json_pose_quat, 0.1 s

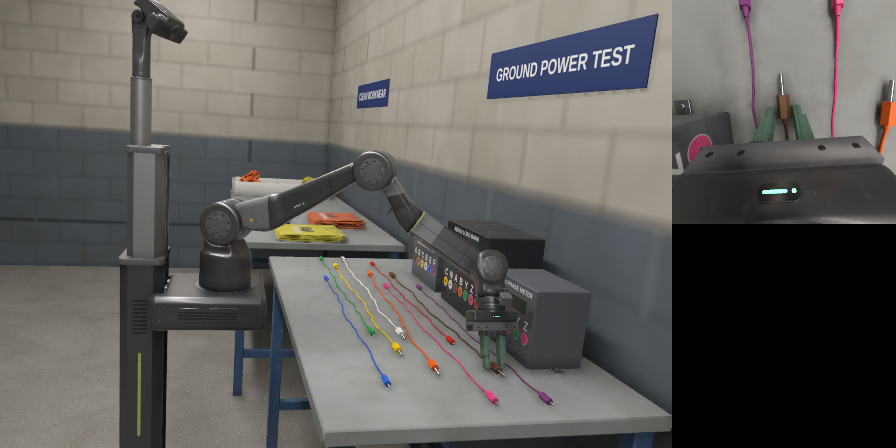R 682 -404 855, 1 -34 -94, -100 -3 0, 25. Base. Camera 84 -1546 1370, 18 97 -17, 98 -17 7
{"arm": {"position": [0.682, -0.404, 0.855], "rotation": [0.122, 0.708, -0.685, 0.125], "gripper": 0.025}, "base": [0.000, 0.000, 0.000]}

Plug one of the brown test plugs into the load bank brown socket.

{"arm": {"position": [0.682, -0.405, 0.855], "gripper": 0.000}}
